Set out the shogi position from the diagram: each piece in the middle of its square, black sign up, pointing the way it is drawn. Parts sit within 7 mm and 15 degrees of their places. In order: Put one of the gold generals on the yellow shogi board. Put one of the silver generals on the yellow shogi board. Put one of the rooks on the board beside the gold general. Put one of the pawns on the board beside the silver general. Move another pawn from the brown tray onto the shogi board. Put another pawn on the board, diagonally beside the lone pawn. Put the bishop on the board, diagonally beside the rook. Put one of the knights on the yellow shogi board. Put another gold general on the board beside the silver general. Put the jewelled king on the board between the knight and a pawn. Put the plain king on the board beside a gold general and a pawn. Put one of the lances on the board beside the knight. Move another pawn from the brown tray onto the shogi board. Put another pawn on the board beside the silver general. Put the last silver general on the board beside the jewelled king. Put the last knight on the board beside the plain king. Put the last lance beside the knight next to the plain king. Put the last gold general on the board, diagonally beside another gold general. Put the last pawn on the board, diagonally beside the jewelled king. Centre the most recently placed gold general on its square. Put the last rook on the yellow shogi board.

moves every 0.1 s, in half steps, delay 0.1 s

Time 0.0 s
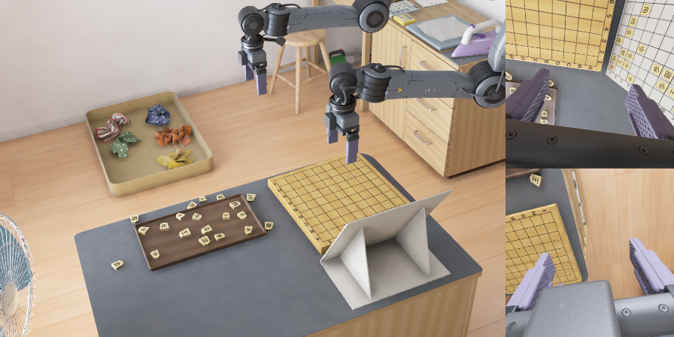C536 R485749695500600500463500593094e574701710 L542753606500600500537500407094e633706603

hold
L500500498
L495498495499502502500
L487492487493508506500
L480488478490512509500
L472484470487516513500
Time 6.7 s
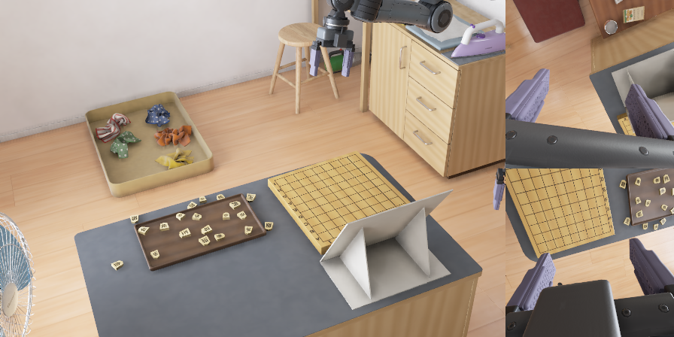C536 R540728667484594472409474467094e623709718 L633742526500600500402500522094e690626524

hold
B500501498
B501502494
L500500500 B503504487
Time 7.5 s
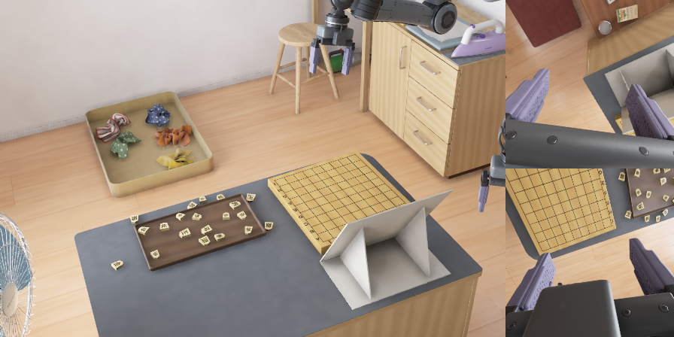C536 R540728671482595473406475476094e627709715 L620742523500600500405500531094e677626516

B509514453
B510516448
B511518442
B512519437
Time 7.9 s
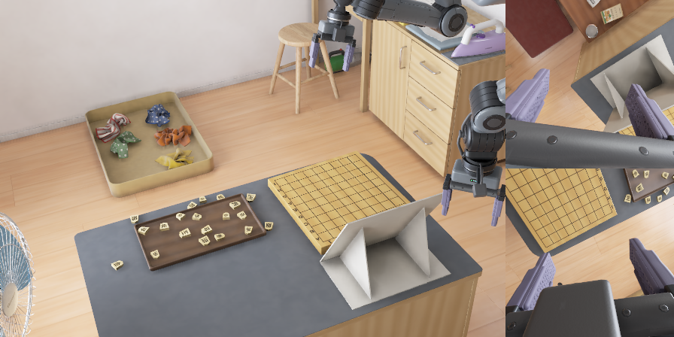C536 R540728678478595476404475488094e632709710 L600742521500600500410500543094e659626507

B513520433
B514521429
B515522425
B516523423
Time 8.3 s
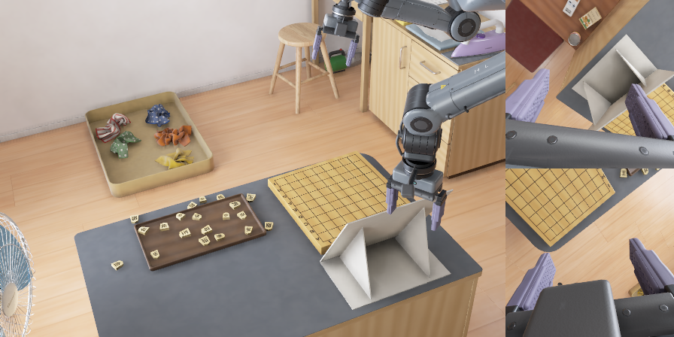C536 R543728689474595481404475509094e640709701 L568742523500600500421500561094e624626497

B516524420
B516524419
B516525418
B516525418
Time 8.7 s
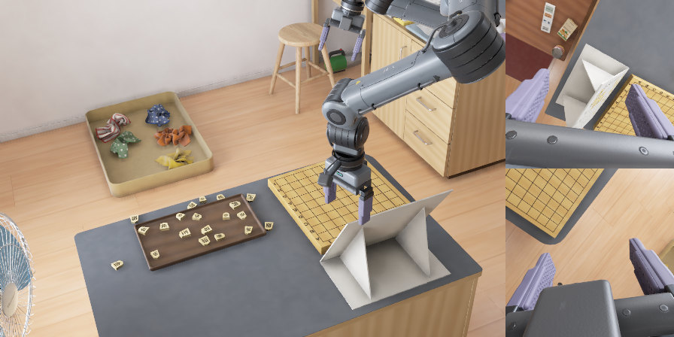C536 R550728701470595488409475532094e646709689 L533742533500600500438500579094e581626495

B517524418
B517524418
B516524419
B515523421
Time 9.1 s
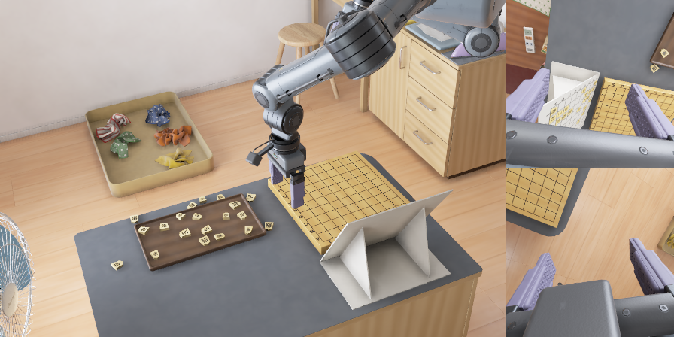C536 R560728712467595497421475557094e649709671 L497742555500600500463500593094e527626507

B515522424
B514522428
B513521432
B512519436
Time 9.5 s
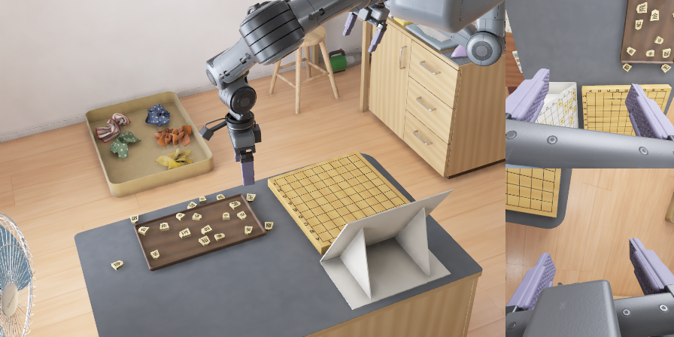C536 R569728717468595503434475571094e648709662 L476742577500600500482500598094e500626520

B512518440
B511516446
B509515452
B508513458
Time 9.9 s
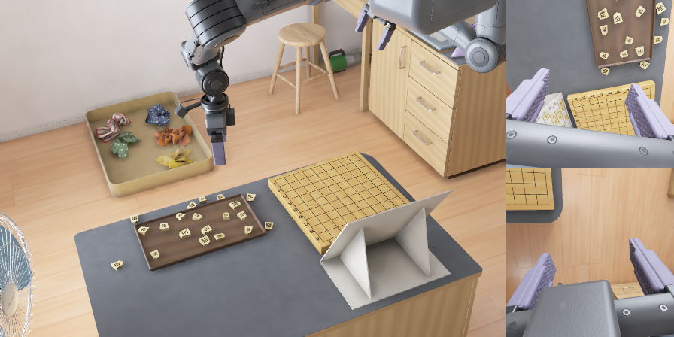C536 R577728721469595509448475582094e646709651 L461742599500600500500500600094e474626540

B507511464
B505509470
B504507477
B503505484
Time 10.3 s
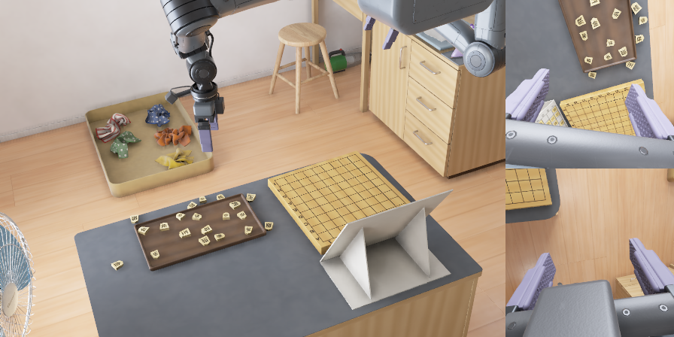C536 R583728722470595513457475587094e643709645 L454742614500600500511500599094e458626557

B502503491
hold
hold
hold
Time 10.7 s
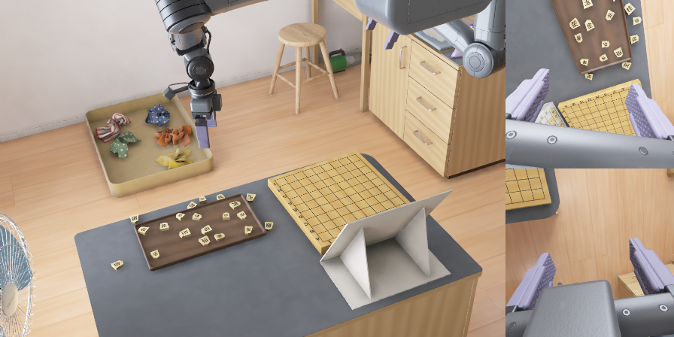C536 R584728722470595513459475588094e643709644 L453742616500600500513500599094e456626559

R500504500 L500504500
R500514500e500514500 L500514500e500514500
R500524500e500528502 L500524500e500526500
R500534500e500538502 L500534500e501536498
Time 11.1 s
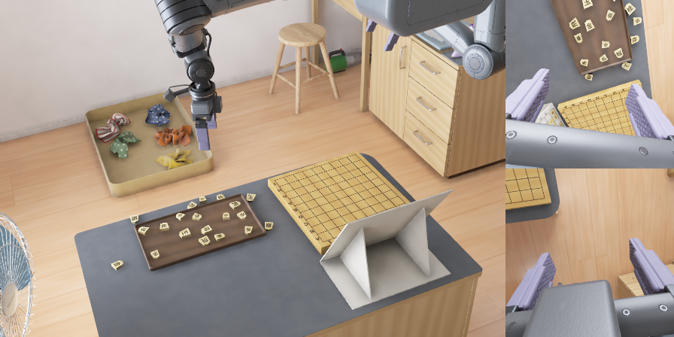C536 R584731722470595513459475588094e643710644 L453745616500600500513500599094e456627559

R500540500e500540498 L500540500e500540500
R500550500e497542495 L500550500e499544504
R500552500e497540495 L500552500e497546505
R500546500e499540496 L500546500e499542502
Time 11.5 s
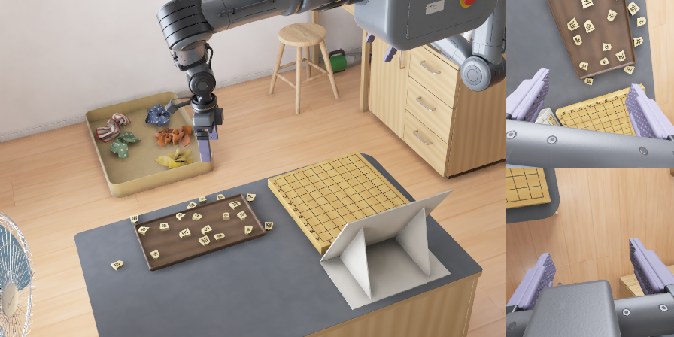C536 R584742722470595513459475587094e642721643 L453756616500600500513500599094e456638560

R500540500e500540500 L500540500e500540500
R500540500e500540500 L500540500e500540500
R500540500e500540500 L500540500e500540500
R500538500e500540500 L500538500e500540500
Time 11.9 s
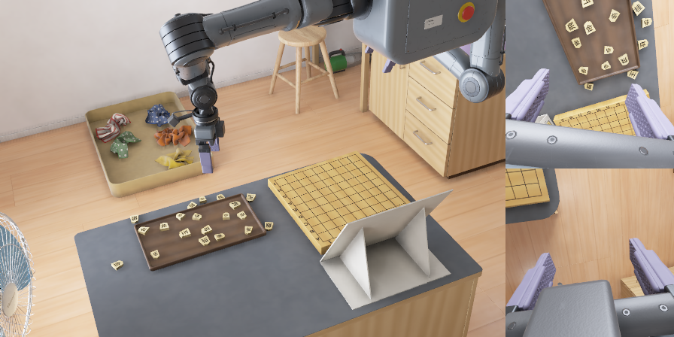C536 R584750722470595513459475587094e642727643 L453764616500600500513500599094e456645560

R500540500e500540500 L500540500e500540500
R500540500e500540502 L500540500e500540500
R500540498e500540500 L500540500e500540500
R500538500e500540502 L500538500e501540498
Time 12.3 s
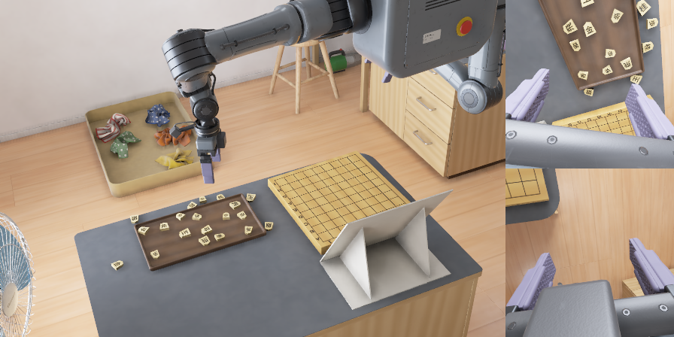C536 R584760722470595513459475587094e642738643 L453774616500600500513500599094e456656560

R500538500e500540500 L500538500e500540500
R500540500e500540500 L500540500e500540500
R500540500e500540500 L500540500e500540500
R500540500e500540500 L500540500e500540500
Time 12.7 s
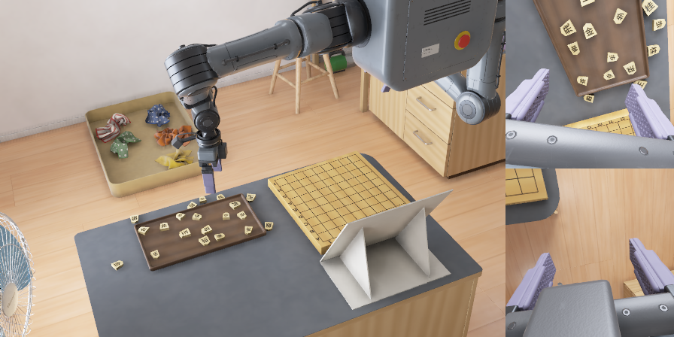C536 R584769722470595513459475588094e642747643 L453783616500600500513500599094e456665560

R500540500e500540500 L500540500e500540500
R500538500e500540502 L500538500e500540500
R500538500e500540502 L500538500e500540500
R500538500e500540502 L500538500e501540498
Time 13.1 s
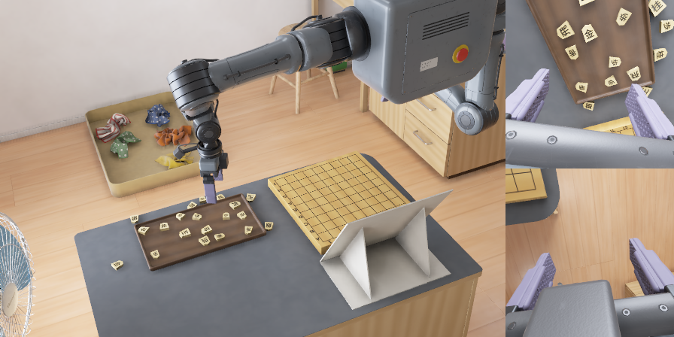C536 R584777722470595513459475588094e642756643 L453791616500600500513500599094e456674560

R500532500e503542505 L500532500e503538495
R500522500e504536509 L500522500e503530495
R500512502e501520506 L502512500e501516498
L500504500
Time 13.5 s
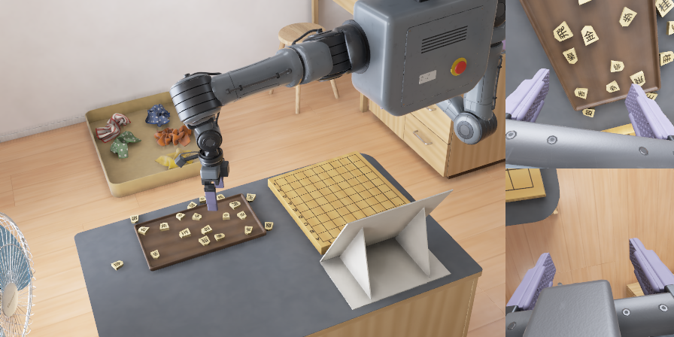C536 R584782722470595513459475588094e643763644 L453796616500600500513500599094e456680559

hold
hold
hold
hold
L482546500500472500460
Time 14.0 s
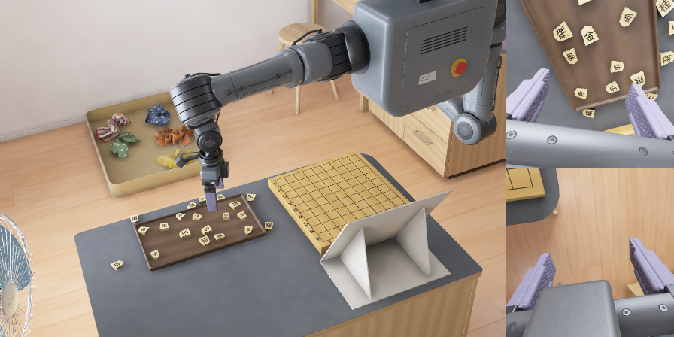C536 R584782722470595513459475588094e643763644 L453796616500600500513500599094e456680559

L465590500500444500460
R500500500 L459606499500434500460
L461596499500438500500
L475560498500462502460
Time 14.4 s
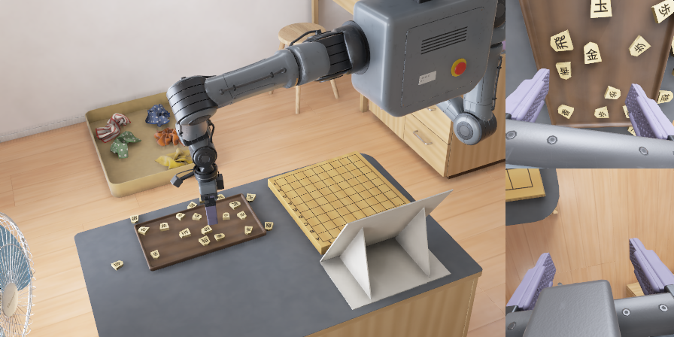C536 R584782722470595513459475588094e643763644 L447812616500600500479500598088e452686567

L491520498500486502460
L500502498500498502473
hold
hold
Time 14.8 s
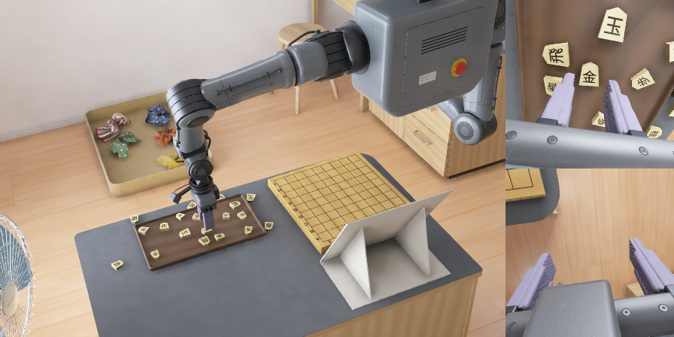C536 R584782722470595513459475587094e643763644 L444820616500600500462500593033e451690572

hold
hold
L500512502
L499526502500502498500
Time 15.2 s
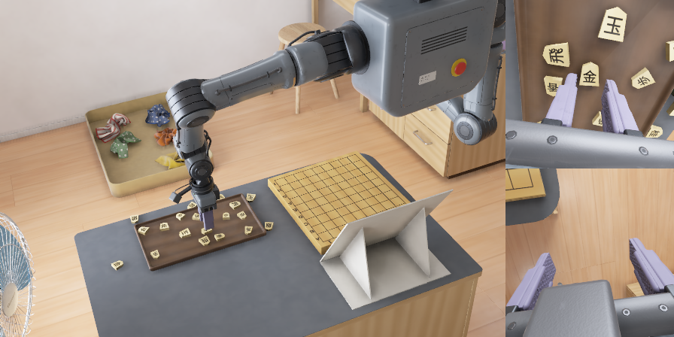C536 R584782722470595513459475588094e643763644 L444820616499600500462500593033e451690572

L500528502
L500522502
L500516500
L500510500500500500487
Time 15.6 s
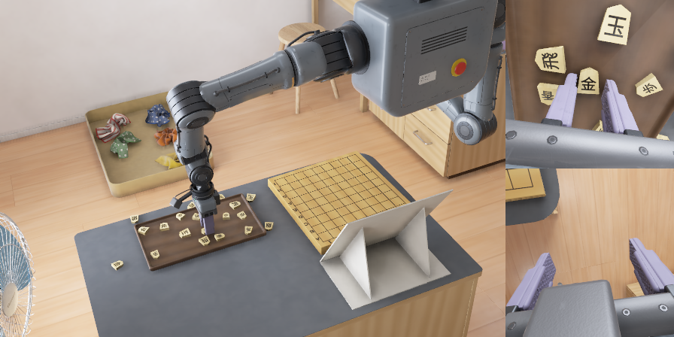C536 R584782722470595513459475588094e643763644 L444826616500600500463501593033e450693576

hold
hold
hold
hold
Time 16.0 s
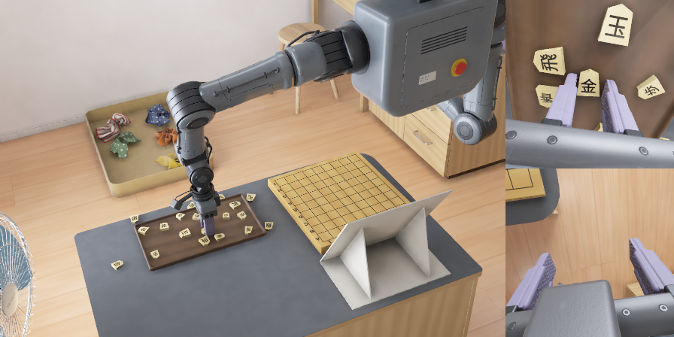C536 R584782722470595513459475588094e643763644 L444826616500600500463501593027e450694576

hold
L498498500
L498484500500500500493
L502468501500498500504
L510454506500496500500
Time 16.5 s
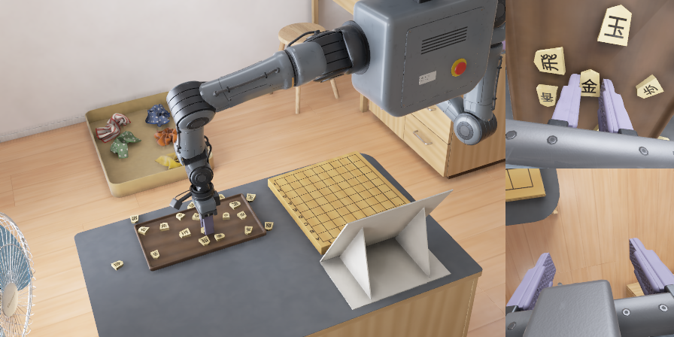C536 R584782722470595513459475587094e643763644 L444824616500600500463500593025e451692574

L521450511500490500500
L545454526500480500500
L567464540500470500500
L586480552500460500500
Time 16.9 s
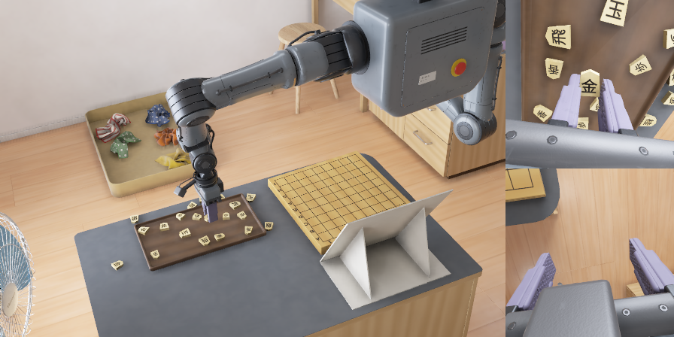C536 R584783722470595513459475588094e643763644 L449815619500600500455500589025e451688570

L601494561500454500500e487522548
L607502563500450498500
L604500566500450498500
L607500561500450498500
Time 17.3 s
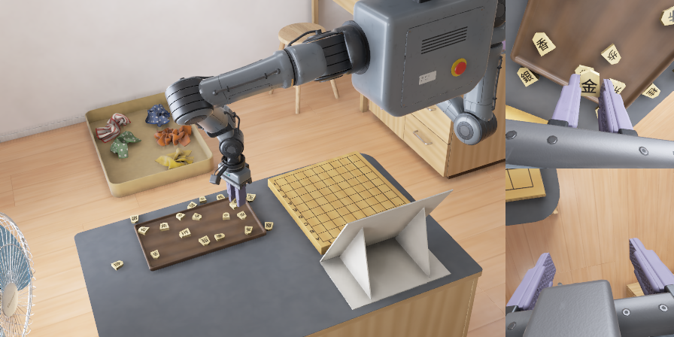C536 R584782722470595513459475588094e643763644 L470812632500600500428500570025e449692579

L607500563500450500500
L605502563498450500500
L605500563500450500500e518554611
L605500563500450500500e527552613
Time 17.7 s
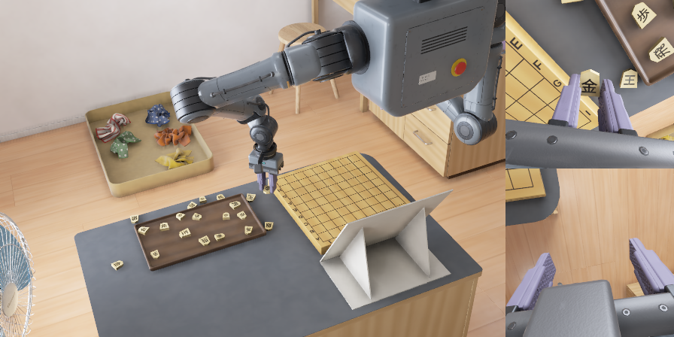C536 R584783722470595513459475588094e643763644 L496812647500600500406500534025e451707605

L605500563500450500500e539554614
L605500562500450500500e551554611
L603500560500450500500e560550607
L591502555500456500500e560542591
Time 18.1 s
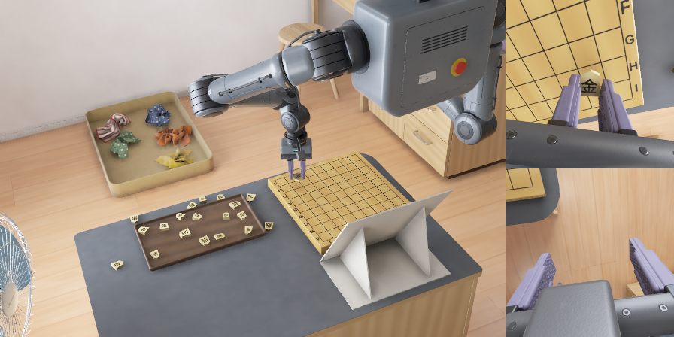C536 R584783722470595513459475588094e643763644 L517812659500600500400500502025e458716623

L574506544500464500500e555532569
L551512531500474500500
L531516517500484498500
L514510507
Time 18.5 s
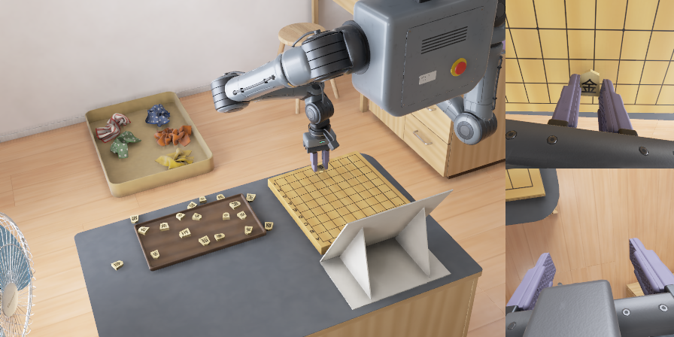C536 R584782722470595513459475587094e643763644 L533813669500600500403500474025e470723639

hold
hold
hold
L498510500
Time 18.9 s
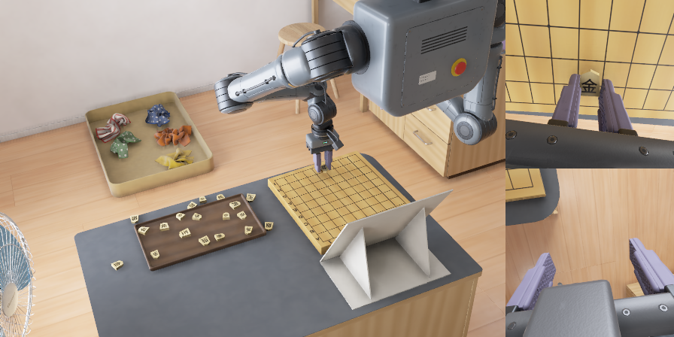C536 R584782722470595513459475587094e643763644 L535815670501600500404501471025e471724640

L496518501500502502500
L496522499
L500522500
L500516500
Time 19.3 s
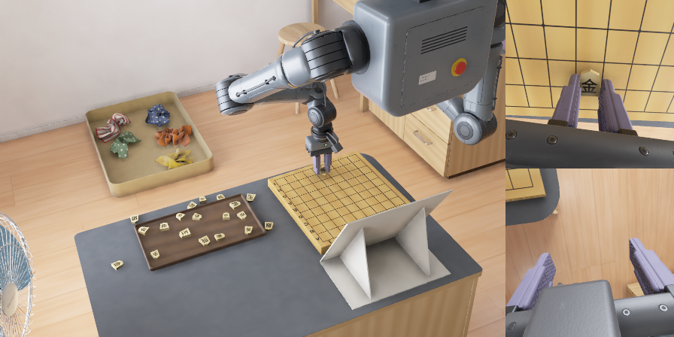C536 R584782722470595513459475588094e643763644 L535818670500600500404500472025e472726639

L500508500500500500510
L500504500500500500506
hold
hold
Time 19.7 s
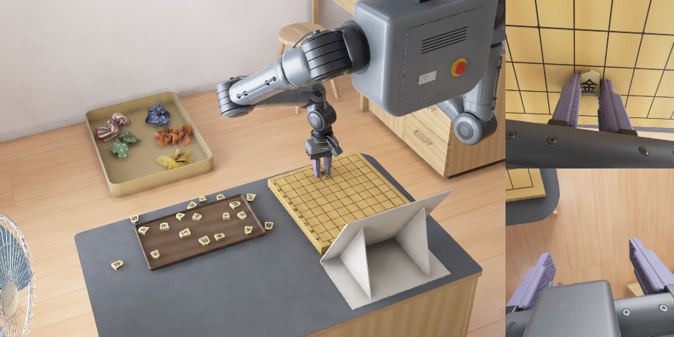C536 R584782722470595513459475588094e643763644 L535820670500600500404500472031e472727639

hold
hold
L500496500
L500484500
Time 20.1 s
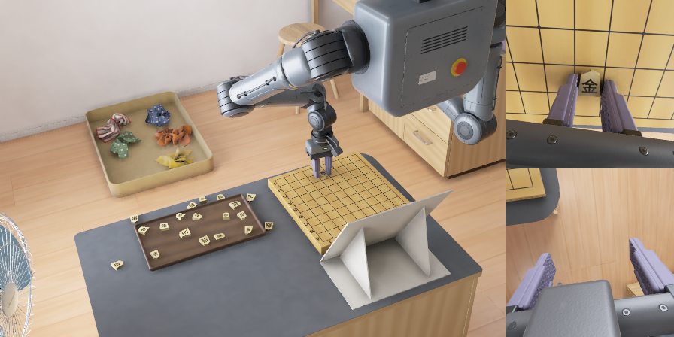C536 R584782722470595513459475588094e643763644 L535820670500600500404500472031e472727639

L498472500
L489460498500504500500
L474458494498508499507e474462502
L451472485496514499500e462456486
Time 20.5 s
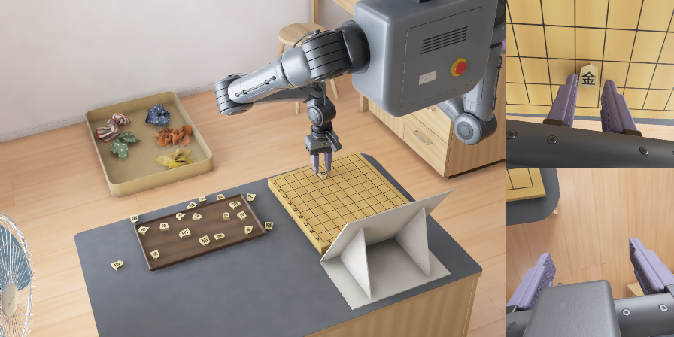C536 R584782722470595513459475587094e643763644 L534815670500600500404500473031e471724639

L427490480494522499500
L407500473491530498500
L392502470489534498500
L386500469490536500500
